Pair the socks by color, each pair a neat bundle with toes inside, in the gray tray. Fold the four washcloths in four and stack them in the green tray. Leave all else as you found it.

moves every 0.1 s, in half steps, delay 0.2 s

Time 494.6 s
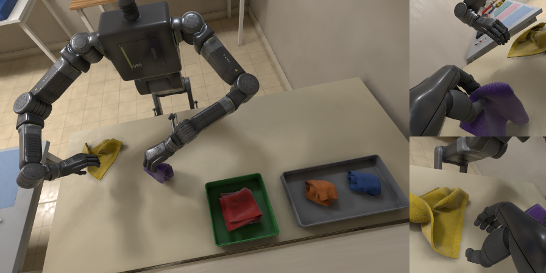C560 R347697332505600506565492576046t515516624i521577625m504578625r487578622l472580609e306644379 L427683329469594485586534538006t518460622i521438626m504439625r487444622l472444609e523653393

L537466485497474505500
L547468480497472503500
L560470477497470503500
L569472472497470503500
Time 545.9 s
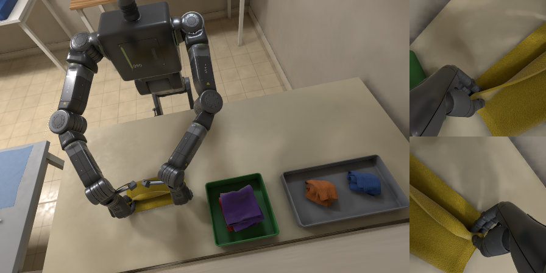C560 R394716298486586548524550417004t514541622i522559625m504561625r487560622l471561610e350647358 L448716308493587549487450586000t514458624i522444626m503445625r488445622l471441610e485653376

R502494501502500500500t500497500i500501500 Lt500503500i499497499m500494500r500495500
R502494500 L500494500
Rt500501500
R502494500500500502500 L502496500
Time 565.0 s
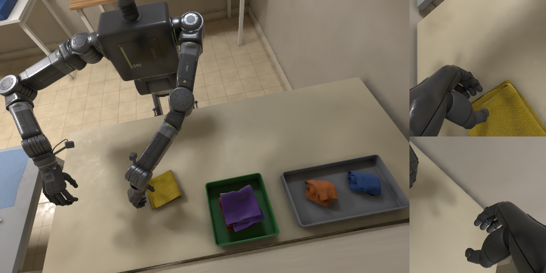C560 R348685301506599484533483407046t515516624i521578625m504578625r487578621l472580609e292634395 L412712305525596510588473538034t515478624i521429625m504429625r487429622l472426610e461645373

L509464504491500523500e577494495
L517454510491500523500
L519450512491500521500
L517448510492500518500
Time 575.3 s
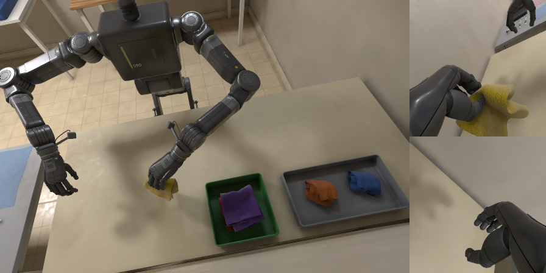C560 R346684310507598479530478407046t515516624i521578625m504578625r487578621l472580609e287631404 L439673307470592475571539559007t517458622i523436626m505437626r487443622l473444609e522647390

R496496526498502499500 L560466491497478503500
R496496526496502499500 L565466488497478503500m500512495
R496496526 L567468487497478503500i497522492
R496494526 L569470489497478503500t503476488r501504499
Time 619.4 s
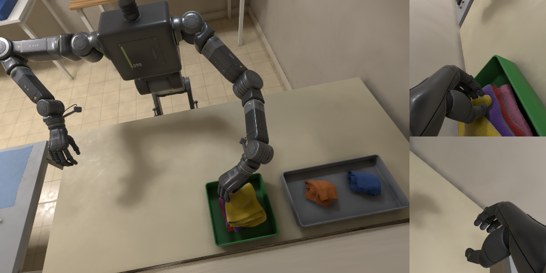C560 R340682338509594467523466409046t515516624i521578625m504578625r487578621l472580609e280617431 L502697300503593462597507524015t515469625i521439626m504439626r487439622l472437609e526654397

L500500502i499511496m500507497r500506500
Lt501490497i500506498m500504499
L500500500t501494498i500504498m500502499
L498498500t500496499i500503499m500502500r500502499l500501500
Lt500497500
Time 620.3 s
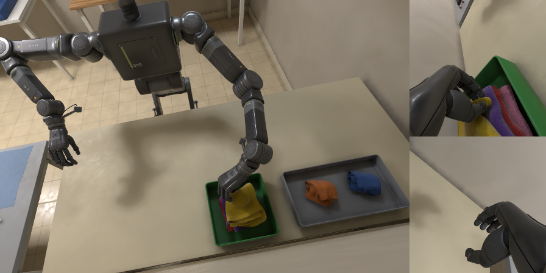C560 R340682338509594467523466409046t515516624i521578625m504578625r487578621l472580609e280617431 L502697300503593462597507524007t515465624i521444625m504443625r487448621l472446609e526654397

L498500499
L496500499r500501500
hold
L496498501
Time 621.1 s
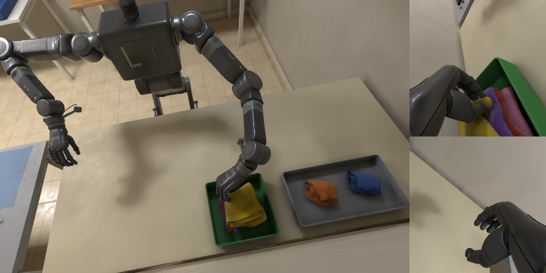C560 R340682338509594467523466409046t515516624i521578625m504578625r487578621l472580609e280617431 L500697300503593462597507524007t515466624i521444625m504444626r487450622l472448609e525655397

L484496502500502500500
L484496502
L488496501r501501500e502496500
L492496500e502496501
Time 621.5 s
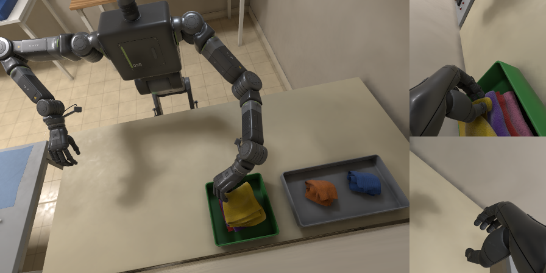C560 R340682338509594467523466409046t515516624i521578625m504578625r487578621l472580609e280617431 L497696300502593462597507523007t515466624i521444625m504444626r487450622l472448609e525655396

Le502496501
hold
hold
hold
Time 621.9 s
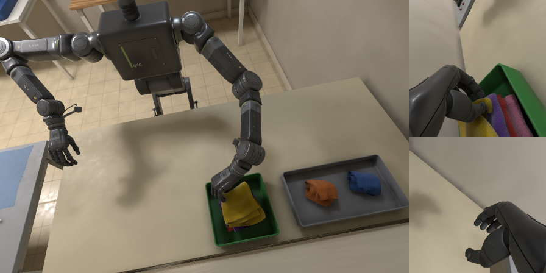C560 R340682338509594467523466409046t515516624i521578625m504578625r487578621l472580609e280617431 L495696299502593462597507523007t515466624i521444625m504444626r488450622l472448609e525654396

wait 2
Lt500496499i500503500m500502499
Lt501486496i499507498m501504498
Lt503475491i499513495m501507497l500501500
L502500501t504468485i499517492m501510495r500501500
L502500501498498500500t504469485l500501500
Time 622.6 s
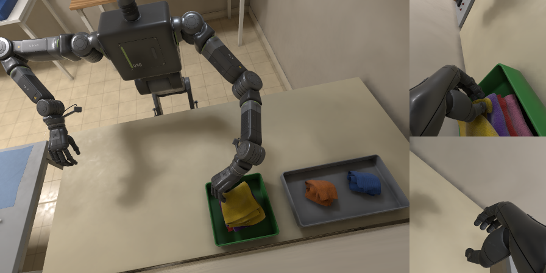C560 R340682338509594467523466409046t515516624i521578625m504578625r487578621l472580609e280617431 L495696299502593462597507523004t515464624i521446625m504445625r488450622l472448609e525654396

Li496516493r500502499l500501500
L503496503499500502500i493513494
L501494504499500504500i495515493
L501490504500500506500r500501500l500501500
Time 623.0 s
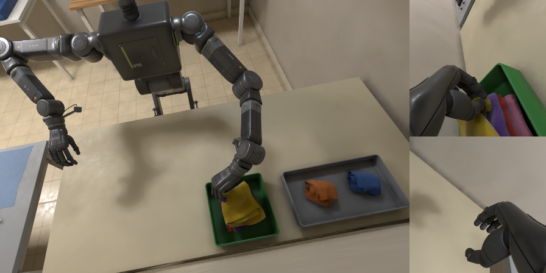C560 R340682338509594467523466409046t515516624i521578625m504578625r487578621l472580609e280617431 L495696299502592461597507524000t514459623i522447625m504445625r488451622l472449609e525655397

L501484504498500509500m501511495
L503480505499500511500
L501478506499500511500
L501480506498500507500t504472486
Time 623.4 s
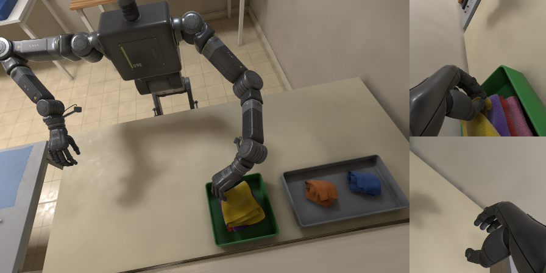C560 R340682338509594467523466409046t515516624i521578625m504578625r487578621l472580609e280617431 L495694300498592460596512523000t515459623i525448625m504445625r488451622l472450609e526655397

L501482506497500505500
hold
L500496502500500502500
hold
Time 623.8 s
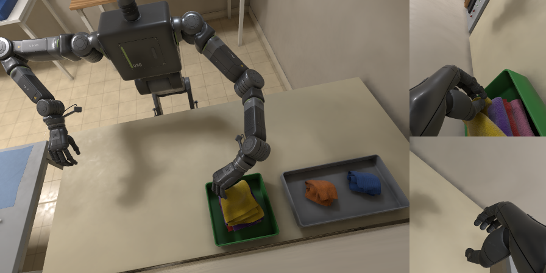C560 R340682338509594467523466409046t515516624i521578625m504578625r487578621l472580609e280617431 L495691301493591459596517523000t515459623i525448625m504445626r488451622l472450609e527655399

hold
hold
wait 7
L502500500499500504500
L501502496498500509500
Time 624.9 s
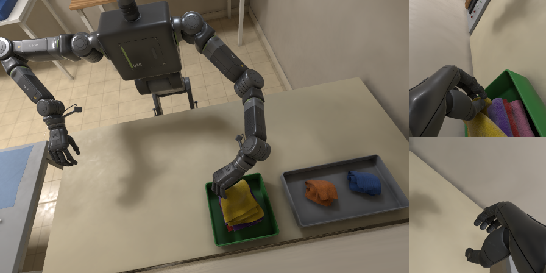C560 R340682338509594467523466409046t515516624i521578625m504578625r487578621l472580609e280617431 L495691301493591460596518523000t515459623i525448625m504445626r488451622l472450609e527655399

L499506494497500513500
L499508494496498516500
L499510496496498517500
L501510498496500517500
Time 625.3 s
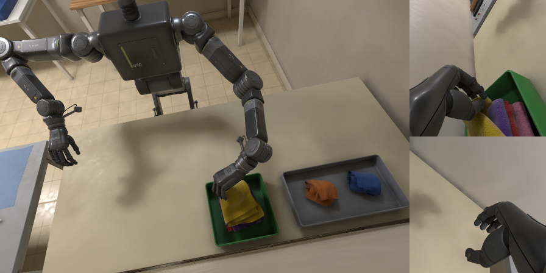C560 R340682338509594467523466409046t515516624i521578625m504578625r487578621l472580609e280617431 L495691300487590458594524523000t515459623i525448625m504445626r488451622l472450609e526656398

L502510500496500516500
L504514501496500516500
L509514502496500516500
L511512503496500516500
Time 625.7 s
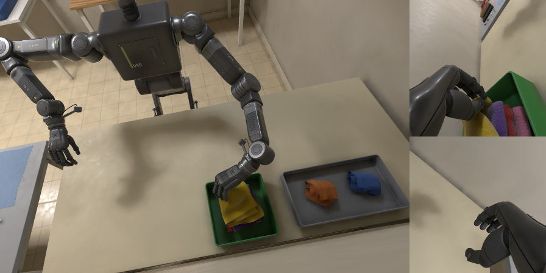C560 R340682338509594467523466409046t515516624i521578625m504578625r487578621l472580609e280617431 L495694299477587456591535522000t515459623i525448625m504444626r488451622l472450609e524659399

L513510503497500511500
L515508502498500509500i495516493
L517504504498500507500
L518502506500500506500r500502500
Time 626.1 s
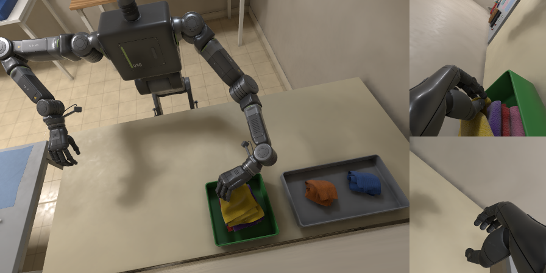C560 R340682338509594467523466409046t515516624i521578625m504578625r487578621l472580609e280617431 L496696299469583454587544521000t515459623i524448625m504444626r488451622l472450609e523662399

L518502506500500506500i498518492m501512495
L518500506500500506500
L516500504499500504500
L513502503499500502500m501513494r500501499
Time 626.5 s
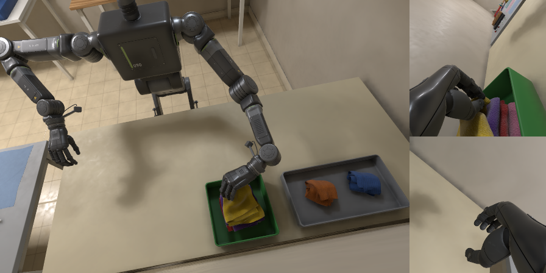C560 R340682338509594467523466409046t515516624i521578625m504578625r487578621l472580609e280617431 L500697300465581453585548521000t514458623i520447626m503444626r487452623l472450609e522662399

L509500502
hold
hold
hold
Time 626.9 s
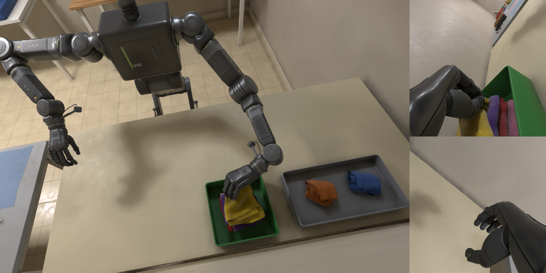C560 R340682338509594467523466409046t515516624i521578625m504578625r487578621l472580609e280617431 L502697301464580452584550520000t518454621i518446626m502445626r487453622l472450609e522662399

hold
L498498500501500498500t501482491i501517492m503509495r500498500l500499501
Lt499499499i502503498m502499498r500493500l498492501
L496498499503500495500t498519503i503488499m502489499r499483501l499482501
L496498499502500493500t497526504i503484500m501489499r500481501l500480500
L494496500502500491500t497526503i502484500m502486499r501487500l501487499
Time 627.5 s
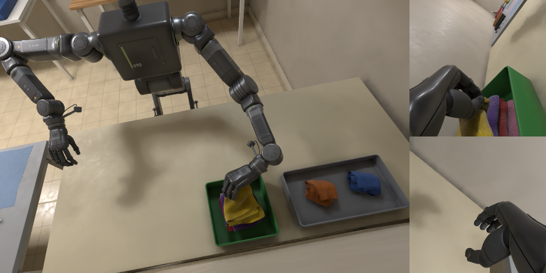C560 R340682338509594467523466409046t515516624i521578625m504578625r487578621l472580609e280617431 L501697301465581453585549521000t518453621i518445626m502444626r487450622l471448610e522662399

L494498501502500491500t498518500i501486500m502489499r501492499l501493499
L494498501501500489500i501491499r500494499l501496499
L494498501501500489500m501496500l501497500
L494496500503500487500t500497500i500497500m500497500r500499500l501500500
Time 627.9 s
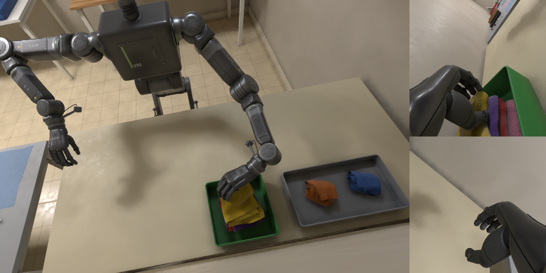C560 R340682338509594467523466409046t515516624i521578625m504578625r487578621l472580609e280617431 L500697301470584454588543521042t514482624i522426625m504425625r488431622l472428609e523662399

L492496500503500487500t501482498i499506500m499502500r500501500
L494496500503500487500t503471494i499514499m499507499
L494498501505500486500t503468490i499518497m500509498e510486500
L494496501504500484500t502482494i499511498m500507499r500502500l500502500
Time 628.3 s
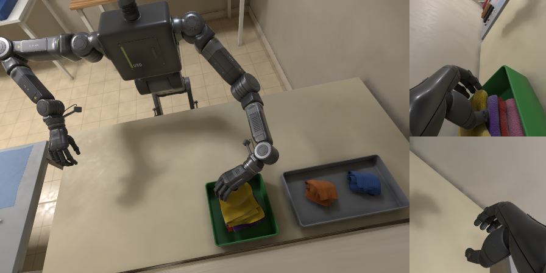C560 R340682338509594467523466409046t515516624i521578625m504578625r487578621l472580609e280617431 L499697300478587456591535522033t515473623i521427625m504424625r487429621l473427609e524661399

L494494501504500484500t500499501i500503500r500505500l500505500
L494486501t499506504i500500501m500502501r500506500l500505500
L497476503500500494500t499508504i500499501r500505500l500505500
L499464504501500496500t499507503m500501501r500504500l500504500
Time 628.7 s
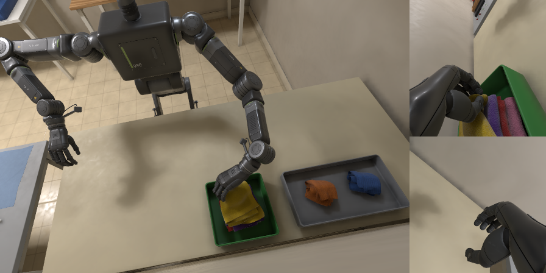C560 R340682338509594467523466409046t515516624i521578625m504578625r487578621l472580609e280617431 L498696301487590459594525523005t517455619i521437624m504432623r487432621l473430609e526658399

L499456504t499505502
L500456506504494499500t499507502i500496501m500498501r500498500l500498500
L498460509504488499500t500514502i500491501m500494501r500491500l500491500
L503464512506478500500t500518502i500489501m500491501r500487500l500489500
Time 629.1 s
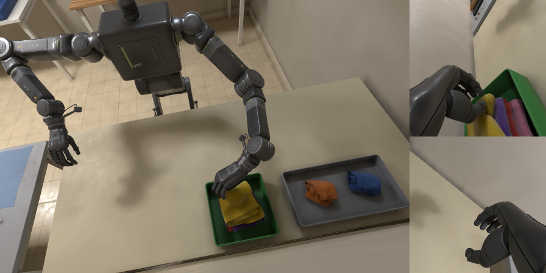C560 R340682338509594467523466409046t515516624i521578625m504578625r487578621l472580609e280617431 L497690301489591459595522524013t516463622i521436624m504433625r487437621l473435609e528656399

L506466517507468504500t500514501i500492500m500493500l500490500
L508466523508464506500
L509466529508466506500
L512468532508468506500e536478538
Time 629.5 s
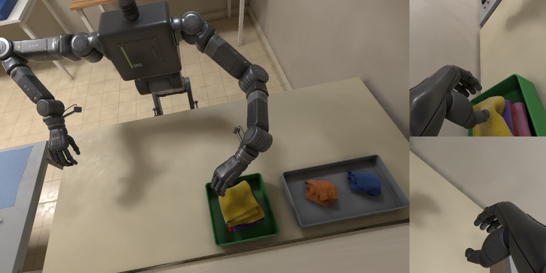C560 R340682338509594467523466409046t515516624i521578625m504578625r487578621l472580609e280617431 L498682304495592462589522541042t515481625i521425625m504425625r487424621l473422609e532653403

L515470533508470506500
L515472533507472504500
L515474533507476504500
L514476532505478503500
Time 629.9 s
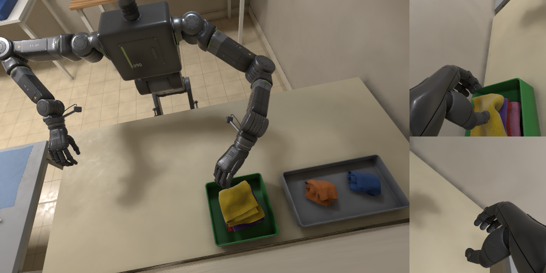C560 R340682338509594467523466409046t515516624i521578625m504578625r487578621l472580609e280617431 L500676310499594466577522560044t515482625i521424625m504424625r487423621l473421609e539650411

L513478528505482503500
L510482522505484503500
L508486517505488503500
L504492509502492501500
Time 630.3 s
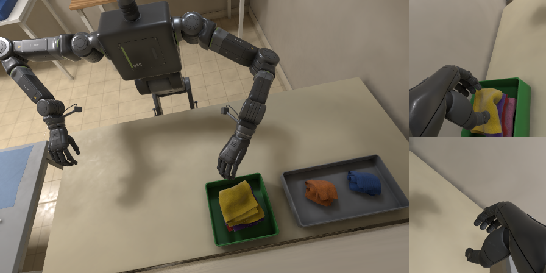C560 R340682338509594467523466409046t515516624i521578625m504578625r487578621l472580609e280617431 L503672316502595469568522570044t515482625i521424625m504424625r487423621l473421609e544647418

hold
L500498500
hold
hold
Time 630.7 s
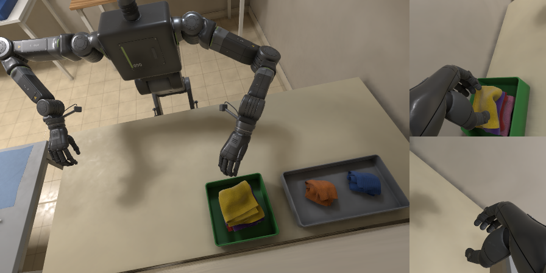C560 R340682338509594467523466409046t515516624i521578625m504578625r487578621l472580609e280617431 L504670318502596471563521575044t515482625i521424625m504424625r487423621l473421609e545645420

L504502493500494502500t500493500i500505500m500505500r500505500l500504500
L507504488500488502500i500511500m500511500r500511500l500510500
L510508483501482504500t500493500l500510500
L513508478501478504500t500494500i500505500m500505500r500505500l500504500
L515510476503474503500t500495499r500502500l500503500
L516510473503470505500t501487496i500506498m500503499
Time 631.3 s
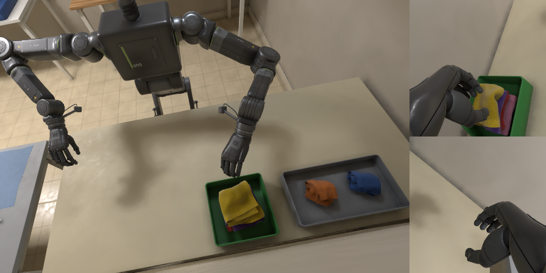C560 R340682338509594467523466409046t515516624i521578625m504578625r487578621l472580609e280617431 L505671316503596472557522579028t515476625i521433625m504433625r487433622l473430610e545646419

L518512473501468506500t500497499i500502500m500501500
L517514471501466506500t500493498i500504499m500502499
L517514471501466506500t501490497i500505499m500503499
L517514471504464507500t499505502i500497501m500499501
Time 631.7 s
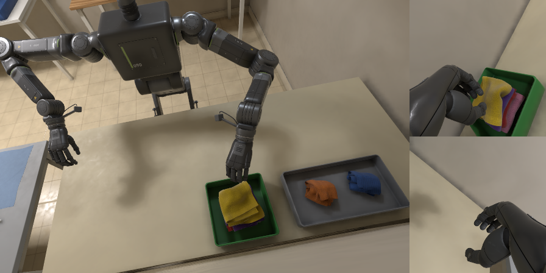C560 R340682338509594467523466409046t515516624i521578625m504578625r487578621l472580609e280617431 L508674311504597475540522589014t516466622i521438624m504436625r487435621l473433610e543647416

L520512472504462507500t499509503m500498501
L518514473503462505500t499507503i500499501m500501501r500503500l500503500
L515514476501464506500t500497501i500505500m500505500r500505500l500506500
L515514478501468506500i500506500m500505500r500505500
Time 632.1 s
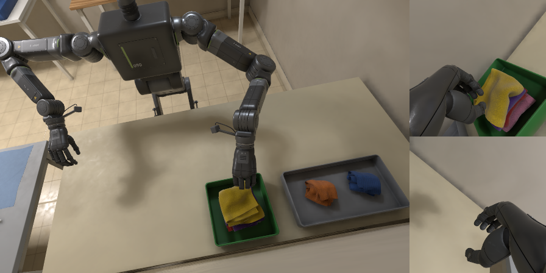C560 R340682338509594467523466409046t515516624i521578625m504578625r487578621l472580609e280617431 L512677305505597478515521597017t515467624i521437625m504436625r487435621l473433610e539650411

L516516480501472504500t500495500i500505500m500505500r500505500l500505500
L516516480501478504500t501491497i500504498m500503499r500504500
L516520480503480503500t500498500i500502500m500502500r500502500
L516518480503480503500m500501500r500501500
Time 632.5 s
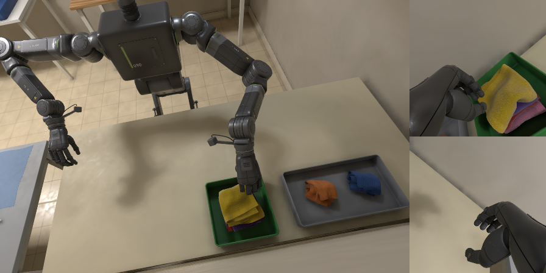C560 R340682338509594467523466409046t515516624i521578625m504578625r487578621l472580609e280617431 L515680301506598481492520598008t515465625i521442626m504441626r487440622l472439610e535652407

L512520483501480504500
L511520485501480504500t500501500
L509520487501478504500
L508518490500478502500
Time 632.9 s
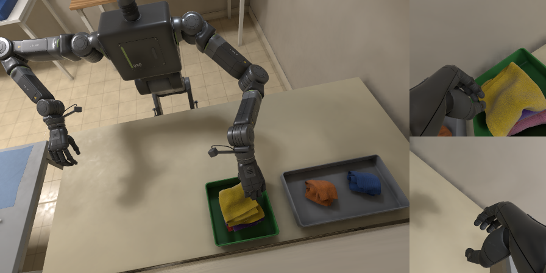C560 R340682338509594467523466409046t515516624i521578625m504578625r487578621l472580609e280617431 L517684297506598483478517596004t515462625i521444626m504443625r487443622l472441610e532654403

L506520492500486502500
L503522495
L503522497e498500499
L502520500
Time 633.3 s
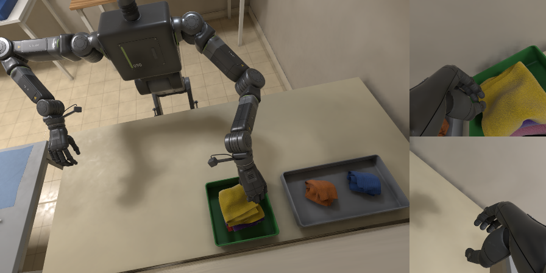C560 R340682338509594467523466409046t515516624i521578625m504578625r487578621l472580609e280617431 L519688294506599485465516592004t515463624i521444626m504443625r487443622l472441610e528656400

L504516499
L502514500
L500508500
hold
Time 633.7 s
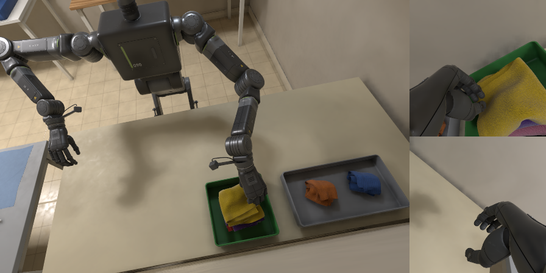C560 R340682338509594467523466409046t515516624i521578625m504578625r487578621l472580609e280617431 L519693294506599485464516592004t515463624i521444626m504443625r487443622l472441610e527656400

hold
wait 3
L502500500
hold
L500502500
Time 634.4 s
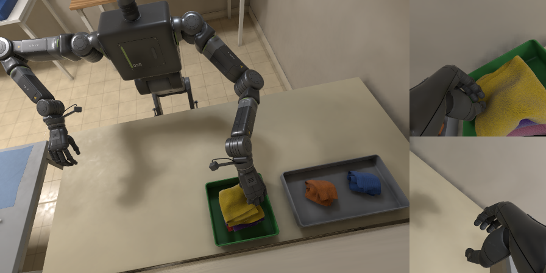C560 R340682338509594467523466409046t515516624i521578625m504578625r487578621l472580609e280617431 L519694294506599485464516592004t515463624i521444626m504443625r487443622l472441610e527657400

hold
L500502502
L502502501
hold
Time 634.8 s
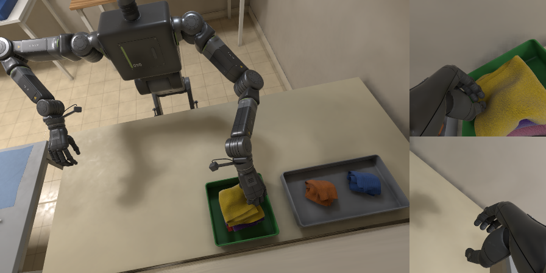C560 R340682338509594467523466409046t515516624i521578625m504578625r487578621l472580609e280617431 L519695293506599485464516592004t515463624i521444626m504443625r487443622l472441610e527657400

hold
L502500500
L502502500
hold
L502500500
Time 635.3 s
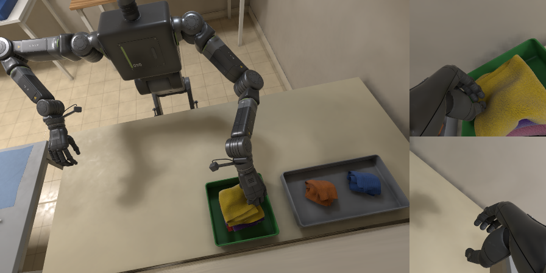C560 R340682338509594467523466409046t515516624i521578625m504578625r487578621l472580609e280617431 L519695293506599485464516592004t515463624i521444626m504443625r487443622l472441610e527657400

L503500497
L504500493
L506502490
L508500490
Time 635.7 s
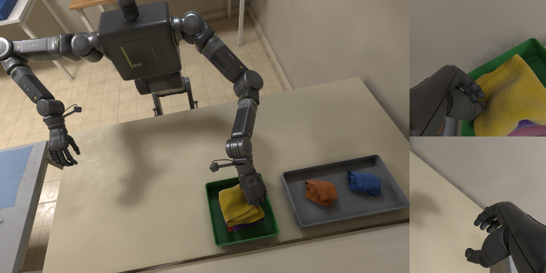C560 R340682338509594467523466409046t515516624i521578625m504578625r487578621l472580609e280617431 L520695293506599485464516592004t515463624i521444626m504443625r487443622l472441610e527657399

L508502490
L507500488
L509502487
L509500487
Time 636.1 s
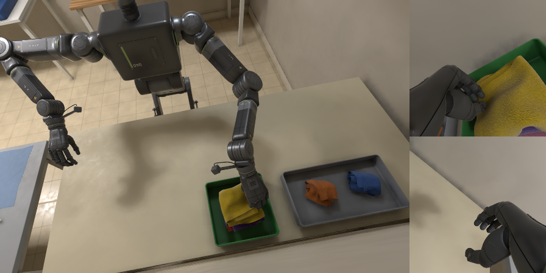C560 R340682338509594467523466409046t515516624i521578625m504578625r487578621l472580609e280617431 L521696291506599485464516592004t515463624i521444626m504443625r487443622l472441610e525656398

L507500488
L506500490
L506502492
L505502495
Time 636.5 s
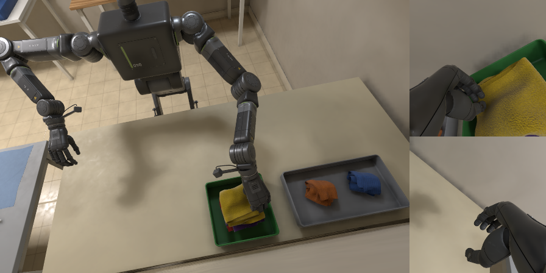C560 R340682338509594467523466409046t515516624i521578625m504578625r487578621l472580609e280617431 L522696288506599485464516592004t515463624i521444626m504443625r487443622l472441610e524656396

L503500497
hold
hold
hold
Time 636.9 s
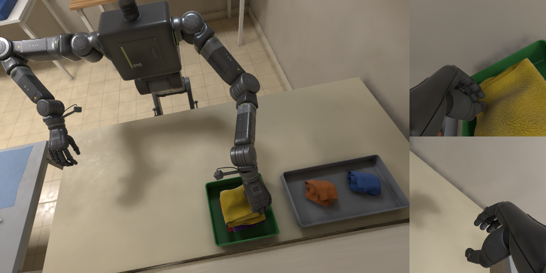C560 R340682338509594467523466409046t515516624i521578625m504578625r487578621l472580609e280617431 L523697287506599485464516592004t515463624i521444626m504444625r487443622l472441610e522656395

L502502501
L500508502
L500514502500498500500
L500514502
L500510500
L500506500
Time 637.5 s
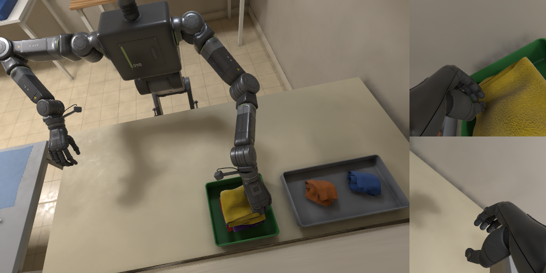C560 R340682338509594467523466409046t515516624i521578625m504578625r487578621l472580609e280617431 L523698287506599485464516592004t515463624i521444626m504444625r487443622l472441610e522656395

L501504498
L503504495i501499500
L504502493
L506500490
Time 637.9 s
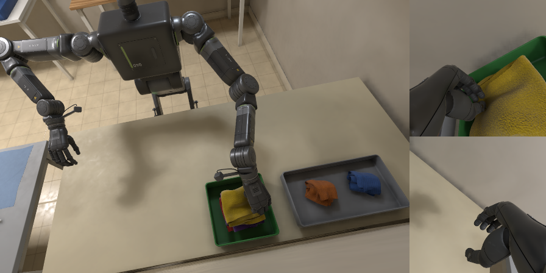C560 R340682338509594467523466409046t515516624i521578625m504578625r487578621l472580609e280617431 L523700287506599485464516592004t515463624i521444626m504444625r487443622l472441610e522657394

L509500487i500499500
L509500487
L508498490i500498500
L504498493
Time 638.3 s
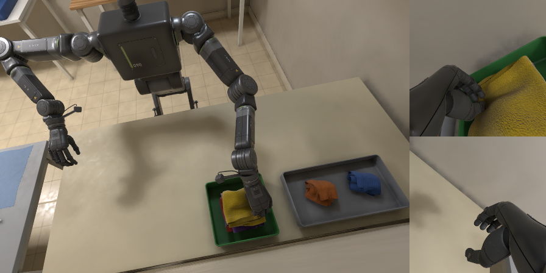C560 R339682338509594467523466409046t515516624i521578625m504578625r487578621l472580609e280617431 L524700285506599485464516592004t515463624i521444625m504444625r487443622l472441610e520656393

L505500497
hold
hold
Li499499501
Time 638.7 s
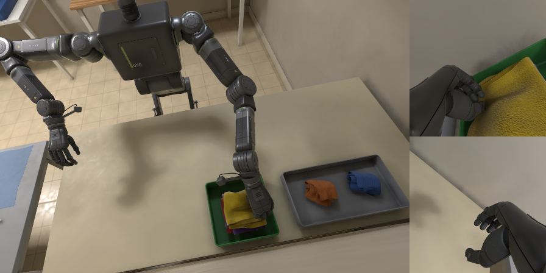C560 R339682338509594467523466409046t515516624i521578625m504578625r487578621l472580609e280617431 L525700283506599485464516592004t515463624i521444625m504444625r487443622l472441610e519655391

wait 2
Lt500501500
hold
L502494501
L502486501i501499500
L500474502
L500466502t499500500
